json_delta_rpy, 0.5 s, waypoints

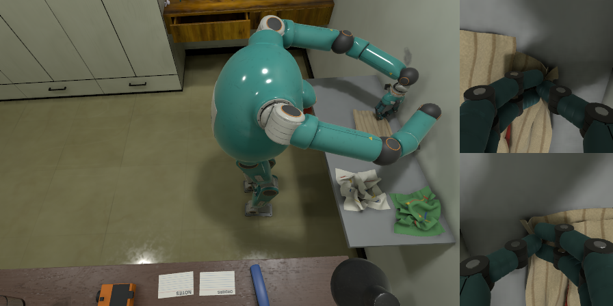R 572 -135 853, -1 0 -100, -100 3 1, 0, tips 0 -4 142, 12 6 145, -12 5 145. L 572 54 852, 0 -2 -100, 100 -1 0, 0, tips 0 9 145, 12 -2 145, -12 -3 147. Base. Camera -124 -741 1840, -3 53 -85, 100 -2 -5

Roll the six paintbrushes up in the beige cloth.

{"right": {"position": {"x": -0.1, "y": 0.0, "z": 5.4}, "thumb": {"thumb_x": 0.0, "thumb_y": 12.9, "thumb_z": -7.1}, "index": {"index_x": 0.0, "index_y": -12.9, "index_z": -6.0}, "middle": {"middle_x": 0.0, "middle_y": -11.2, "middle_z": -5.3}}, "left": {"position": {"x": 0.0, "y": 0.1, "z": 6.0}, "rotation": {"roll": 0.0, "pitch": -0.2, "yaw": 0.0}, "thumb": {"thumb_x": 0.0, "thumb_y": -19.1, "thumb_z": -10.2}, "index": {"index_x": 0.0, "index_y": 13.4, "index_z": -6.5}, "middle": {"middle_x": 0.0, "middle_y": 17.2, "middle_z": -8.9}}}
